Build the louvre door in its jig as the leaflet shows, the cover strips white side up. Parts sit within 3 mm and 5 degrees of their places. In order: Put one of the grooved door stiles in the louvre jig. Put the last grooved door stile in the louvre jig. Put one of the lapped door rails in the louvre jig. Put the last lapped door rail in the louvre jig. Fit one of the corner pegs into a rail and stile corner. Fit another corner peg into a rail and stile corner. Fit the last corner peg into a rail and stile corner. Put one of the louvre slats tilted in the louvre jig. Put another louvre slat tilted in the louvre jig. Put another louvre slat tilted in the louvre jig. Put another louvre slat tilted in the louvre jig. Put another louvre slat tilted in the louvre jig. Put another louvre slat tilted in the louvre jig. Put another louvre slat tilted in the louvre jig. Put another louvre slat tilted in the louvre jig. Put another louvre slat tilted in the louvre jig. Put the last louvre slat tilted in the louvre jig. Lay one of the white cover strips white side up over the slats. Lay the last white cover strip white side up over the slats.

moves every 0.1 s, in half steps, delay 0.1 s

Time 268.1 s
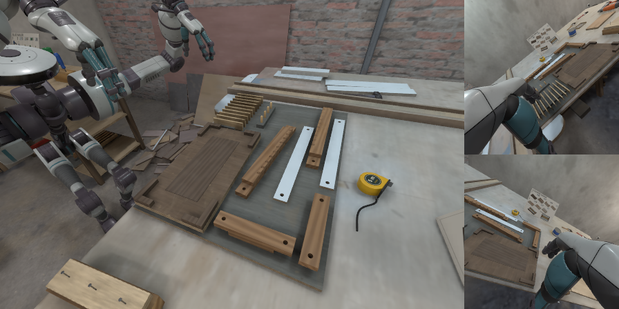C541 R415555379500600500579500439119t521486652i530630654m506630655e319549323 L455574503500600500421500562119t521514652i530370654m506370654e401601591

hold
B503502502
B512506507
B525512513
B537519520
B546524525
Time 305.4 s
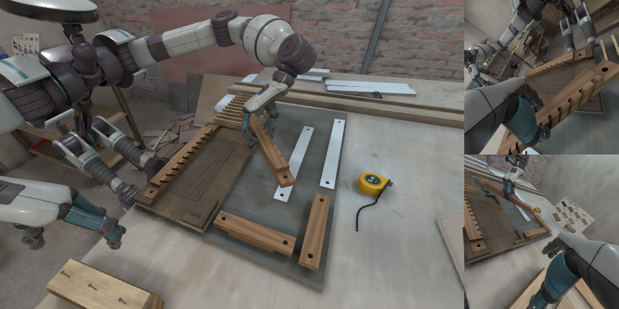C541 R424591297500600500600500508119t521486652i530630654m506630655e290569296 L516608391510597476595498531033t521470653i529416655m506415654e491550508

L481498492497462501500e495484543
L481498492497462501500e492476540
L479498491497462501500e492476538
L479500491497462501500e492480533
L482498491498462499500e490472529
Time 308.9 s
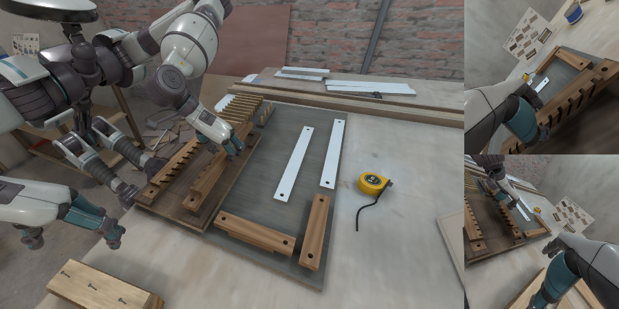C541 R424591297500600500600500508119t521486652i530630654m506630655e290569296 L486614376513596526410501543034t521470653i529416655m506416654e481527480

hold
L497498501
hold
hold
hold
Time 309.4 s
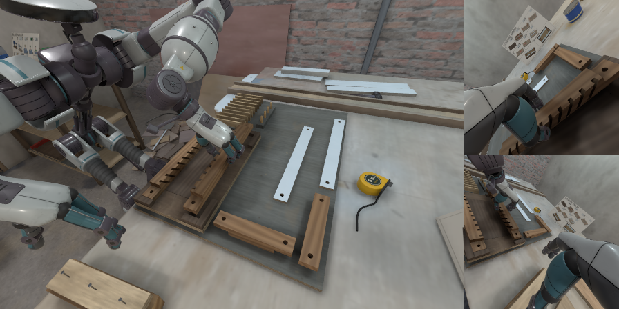C541 R424591297500600500600500508119t521486652i530630654m506630655e290569296 L486615376513596526410501543034t521470653i529416655m506416654e481527480

hold
L503512499499498502500
L505526496498498503500
L503526495498498503500
L502516494
L498510496496500502500
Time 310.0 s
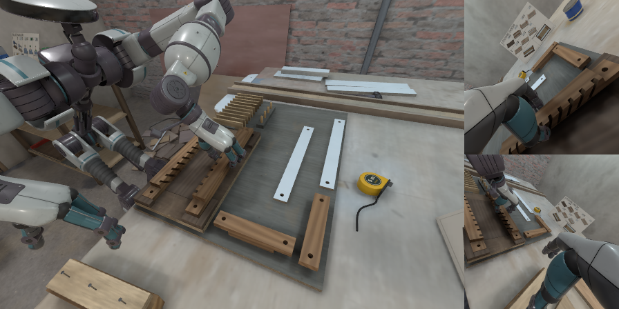C541 R424591297500600500600500508119t521486652i530630654m506630655e290569296 L486619375511596525409500542034t521470653i529416655m506416654e483531480

L498508499e504506508
L503504499496500502500e501500506
L506504499
L503504499
L500506500
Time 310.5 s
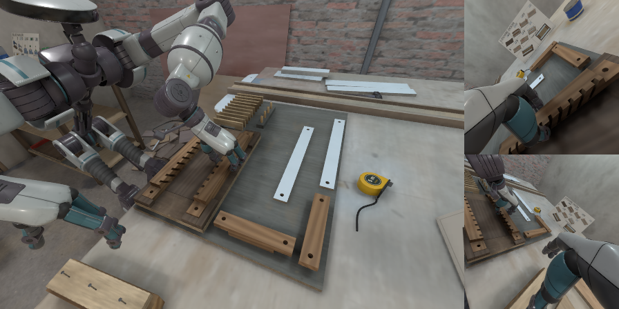C541 R424591297500600500600500508119t521486652i530630654m506630655e290569296 L487622375510597522409499542034t521470653i529416655m506415654e483532481

hold
hold
hold
L500502500t502481495i500513496m500506498
Lt501500500i500501500m500501500
Lt500501500i500499500m500499500
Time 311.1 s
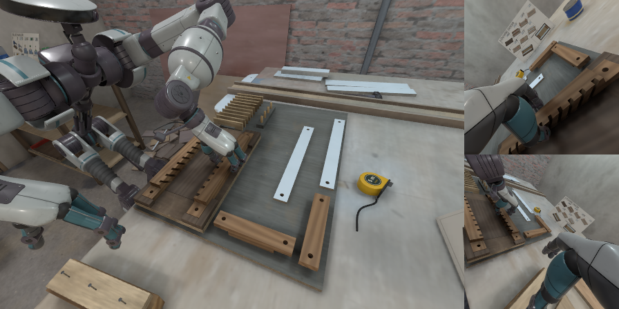C541 R424591298500600500600500508119t521486652i530630654m506630655e290569296 L487622375510597522409499542035t521471653i529416655m506415654e483532480

hold
Lt500499500i500499500m500499500
Lt500500499i500499500m500499500
Lt500504500i500495500m500495500
Lt500507500i500491500m500491500
Lt500508500i500491499m500491500
Lt500504500i500495499m500496500
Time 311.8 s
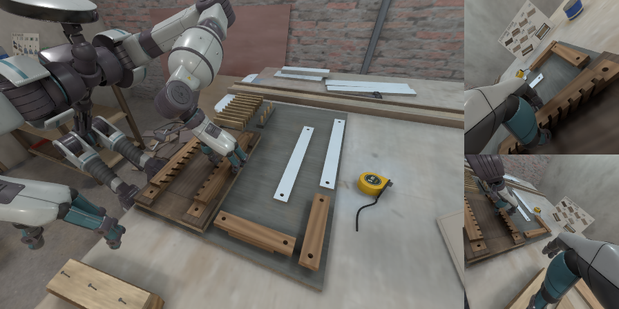C541 R424591297500600500600500508119t521486652i530630654m506630655e290569296 L487622375510597522409499542053t521479653i530406655m506405654e483532480

Li500499500
hold
R514504504500496500500t500503501i500497501m500497500 L499484497t500499500
R537512510500486500500t500506501i500493501m500493500 L496458492
R562520515500476500500t500510501i500490501m500490500 L500442507497502501500e491466521
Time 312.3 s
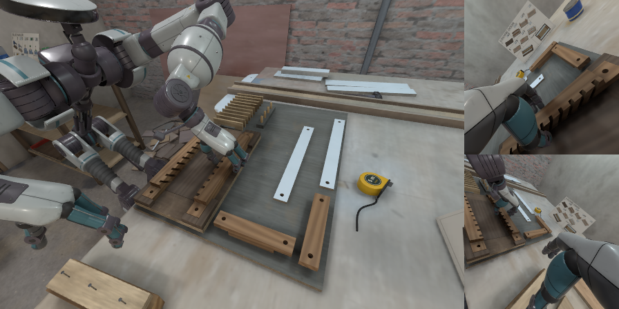C541 R427592299500600500599500512116t522489653i530626655m506627654e293569295 L486618374510597522409499542054t521480653i529405655m506405654e483531481

R580526520500470500500t500510501i500490500m500489500 L512442537496506502500
R590530524500468500500t500510500i500491500m500489500 L523452570495508504500
R595530527500466500500t500510500i500491500m500490500 L530468592495508504500
R595528527500464500500t500510500i500490500m500490500e606504489 L533478602495510504500e518532635
R593530523498466499500t500510500i500490500m500490500 L533480602494510506500e512542640
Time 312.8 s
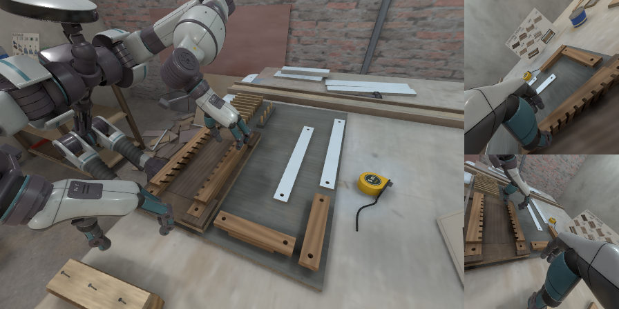C541 R451600305500600500591500542083t522506653i530609655m506610654e319571291 L492607392509598517413500549054t521479653i529405655m506405654e485529507

R593530523498466499500t500510500i500490500m500489500 L532480603496510507500e499530639
R591532525500466500500t500510500i500490500m500490500 L532478603497510505500e486522635
R593528523500466500500t500508500i500496500m500495500 L531478600495510504500e484540636
R593530523498466499500t500502500i500497500m500497500 L530482602494510506500e480560631
R594530525498466499500t500497500m500499500 L535482603494510506500e468548628
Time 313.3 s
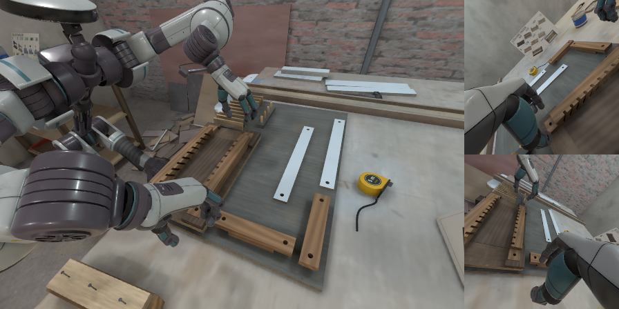C541 R476608311500600500573500569058t522519654i530598655m506598655e350574293 L500601419507599511418499557054t521479653i529405655m506405654e482540544

R593532526500464500500t500504499i500494499m500497499 L535482603494510506500e456536623
R590528524498466499500t500501500i500499500m500499500 L533478602495510504500e449530615
R588526523498468499500t500503500i500499500m500499500 L530478602495510504500e445532608
R573524520498472499500t499500500i500502500m500501500 L530478602494508506500
R557518516498480499500 L533480602494508506500e445552589
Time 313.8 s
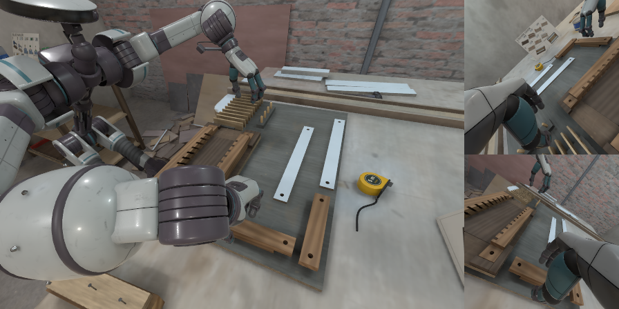C541 R499615318500600501548499588055t521520653i530595655m506596654e381577304 L508596447504600505424500565054t521479653i529405655m506405654e468550575

R535512509497488501500 L531482600497510505500
L529480597497510505500
L526482583495508504500
Rt501500500 L520486564496506502500
L512492539499504502500
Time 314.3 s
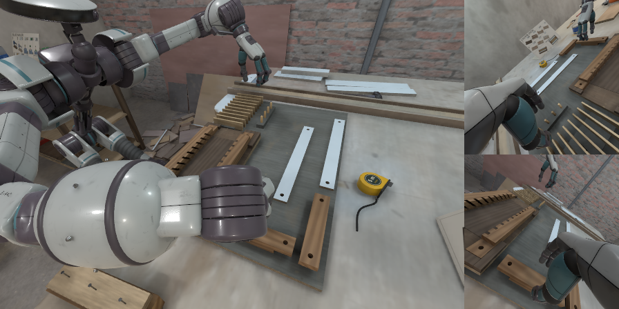C541 R503617319500600500543500590056t521520653i530596654m506596654e388577308 L515591470501600500430501571054t521479653i529405655m506405654e454560593

hold
L502502501
hold
hold
hold
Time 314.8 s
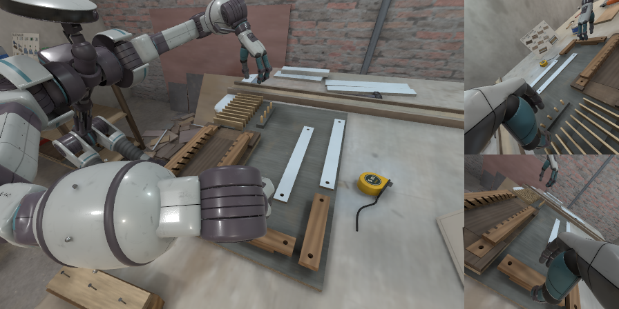C541 R504617319500600500543500590056t522520653i530596654m506596654e387577308 L516591472501600500430500571054t521479653i529405655m506405654e453560594

R498522499
R497544498500498500500
R498552496
R499542497
R500524500
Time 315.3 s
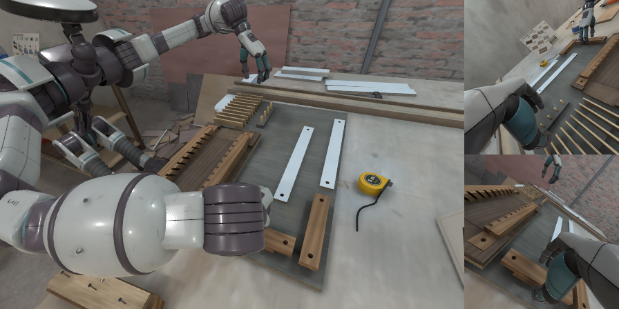C541 R503626318500600500542500591056t522520653i530596654m506597654e387582308 L516591472500600500430500571054t521479653i529405655m506405654e453560594

R499508502
hold
Rt500502500i500499500m500499500
Rt500505500i500495500m500496500
hold
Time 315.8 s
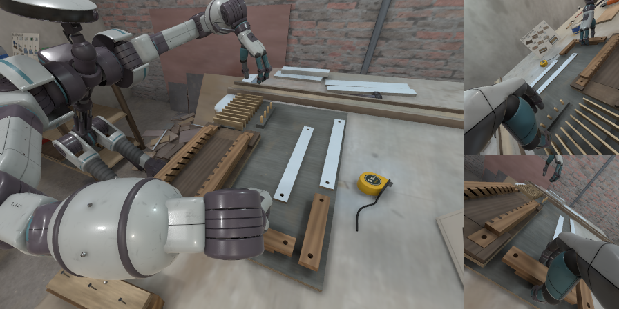C541 R503627318500600500542500591050t522523653i530593654m506594654e387582308 L516591472501600500430500571054t521479653i529405655m506405654e453560594

Rt500504500i500495500m500496500
Rt500504500i500495500m500496500
Ri500495500m500496500
Rt500504500i500495500m500496500
Rt499504500i500499500m500496500
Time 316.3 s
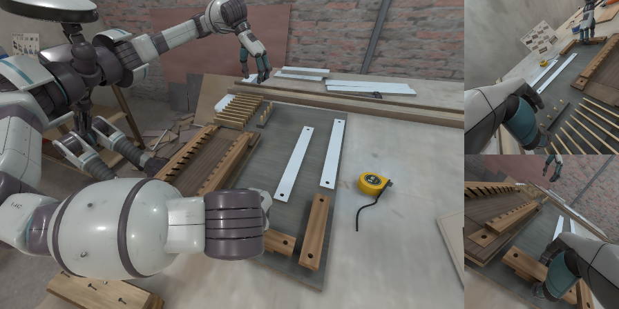C541 R503627318500600500542500591040t522527653i530586655m506589654e387582308 L516591472501600500430500571054t521479653i529405655m506405654e453560594

Rt499504500i500501500m500496500
Rt500499500m500496501
Rt500506499i500495499m500499500
Rt502521495i500486497m500495498
Rt503534490i500479494m500491496
Rt504537488i500477493m500489496
Ri499476493m500488496
